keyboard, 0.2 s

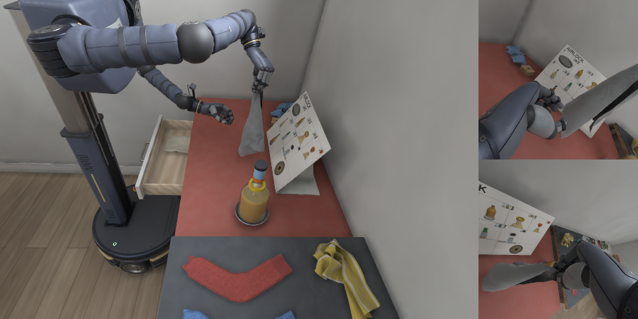R 104 424 826, -15 97 -20, 80 0 -59, 0, tips 15 43 124, 22 51 126, 4 48 126, -13 47 121, -27 49 109. L 2 642 930, 65 27 -71, -74 0 -68, 20, tips 15 -30 123, 21 -64 125, 4 -66 125, -13 -67 121, -27 -68 109. Base. Camera 1572, 6 69 72, 100 -8 0

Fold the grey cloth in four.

R> r1 w6 e1 L> d2 f1 s2 q3 x2 middle 0 1 -1
